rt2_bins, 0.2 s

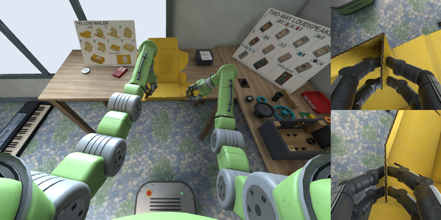R 629 -152 48, 21 51 -84, 82 37 43, 0, tips 18 -5 145, 18 7 145, -18 7 146, -18 -5 145. L 646 102 62, -12 7 -99, 41 91 2, 0, tips 18 5 145, 18 -7 146, -18 -5 145, -18 7 145. Base. Head 0 55. Camera 107 -1 645, 57 0 -82, 0 -100 0

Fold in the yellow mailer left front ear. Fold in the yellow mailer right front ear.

0 131 136 132 97 132 186 255 128 128 128 128 128 128 128 128 128 128 128 128 118 121 126 138 134 90 255 128 128 128 128 128 128 128 128 128 128 129 129 128 128 128 128 128
